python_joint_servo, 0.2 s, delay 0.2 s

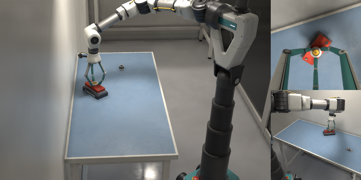R joints 64 77 -90 65 -85 64 -27, 453 -617 919, 0 0 -100, -97 -24 0, 39, tips 0 -26 199, 23 13 199, -22 12 199. Torso joints 527. Base. Camera 1415 1201 2113, -49 -70 -52, -83 56 1
arm.servo_j([1.122, 1.339, -1.577, 1.133, -1.479, 1.119, -0.469])
arm.gripper.move(0.039)
arm.move_thumb(0.000, -0.026, 0.199)
arm.move_index(0.023, 0.013, 0.199)
arm.move_middle(-0.022, 0.012, 0.199)
torso.move(0.527)
base.move(0.000, 0.000, 0.000)

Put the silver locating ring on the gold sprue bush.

arm.servo_j([1.111, 1.329, -1.578, 1.118, -1.472, 1.109, -0.477])
arm.gripper.move(0.024)
arm.move_thumb(0.000, -0.016, 0.196)
arm.move_index(0.010, 0.004, 0.195)
arm.move_middle(-0.008, 0.005, 0.195)
